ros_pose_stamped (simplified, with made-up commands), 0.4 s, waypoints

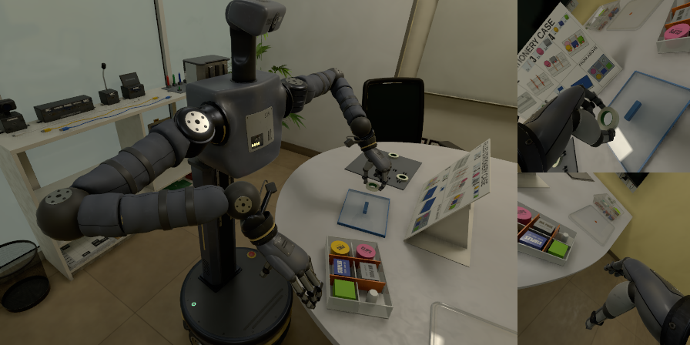R 440 -281 175, 0 0 -100, 97 26 0, 96, tips 15 -12 123, 21 106 124, 4 106 125, -13 107 122, -28 104 102. L 391 344 99, 1 0 -100, -99 10 -1, 28, tips 15 -17 124, 15 -75 125, 6 -45 63, -10 -42 56, -22 -41 51. Base. Camera 653 -647 705, -55 66 -52, 76 65 2
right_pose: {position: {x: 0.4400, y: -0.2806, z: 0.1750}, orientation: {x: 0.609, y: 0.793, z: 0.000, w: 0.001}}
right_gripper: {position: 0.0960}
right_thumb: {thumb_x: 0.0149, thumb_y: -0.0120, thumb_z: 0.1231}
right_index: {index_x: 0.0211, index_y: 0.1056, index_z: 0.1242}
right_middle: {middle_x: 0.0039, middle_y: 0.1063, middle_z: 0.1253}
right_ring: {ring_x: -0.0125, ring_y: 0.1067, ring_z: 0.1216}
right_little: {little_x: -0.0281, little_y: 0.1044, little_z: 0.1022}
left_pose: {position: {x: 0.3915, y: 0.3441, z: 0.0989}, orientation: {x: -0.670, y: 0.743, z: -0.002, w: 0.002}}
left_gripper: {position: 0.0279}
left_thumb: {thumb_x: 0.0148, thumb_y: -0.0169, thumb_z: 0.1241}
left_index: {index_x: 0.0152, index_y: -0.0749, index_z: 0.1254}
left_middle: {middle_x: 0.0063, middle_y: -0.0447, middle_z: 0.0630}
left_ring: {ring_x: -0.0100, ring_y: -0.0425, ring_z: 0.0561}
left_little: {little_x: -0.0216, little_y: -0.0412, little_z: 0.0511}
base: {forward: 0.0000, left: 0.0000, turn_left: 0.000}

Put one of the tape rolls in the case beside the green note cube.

right_pose: {position: {x: 0.4399, y: -0.2808, z: 0.1747}, orientation: {x: 0.611, y: 0.791, z: 0.000, w: 0.001}}
left_pose: {position: {x: 0.4361, y: 0.2550, z: 0.0988}, orientation: {x: -0.684, y: 0.730, z: -0.001, w: -0.003}}
left_gripper: {position: 0.0129}
left_thumb: {thumb_x: 0.0153, thumb_y: -0.0295, thumb_z: 0.1223}
left_index: {index_x: 0.0164, index_y: -0.0631, index_z: 0.1235}
left_middle: {middle_x: 0.0063, middle_y: -0.0448, middle_z: 0.0630}
left_ring: {ring_x: -0.0105, ring_y: -0.0420, ring_z: 0.0566}
left_little: {little_x: -0.0212, little_y: -0.0412, little_z: 0.0511}
base: {forward: -0.0001, left: 0.0000, turn_left: -0.001}
